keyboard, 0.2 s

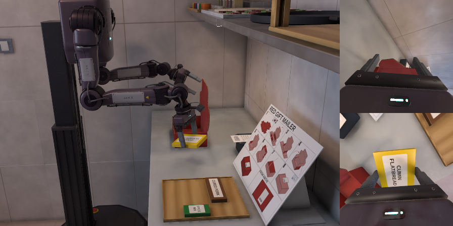R 67 568 1299, 17 98 -1, -50 8 -86, 100. L 133 458 1762, 85 44 -28, 24 -81 -54, 95. Base. Camera 680, -1 33 95, 100 3 0

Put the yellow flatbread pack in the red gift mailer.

R> d3 r4 w42 k1 q7 l1 x7
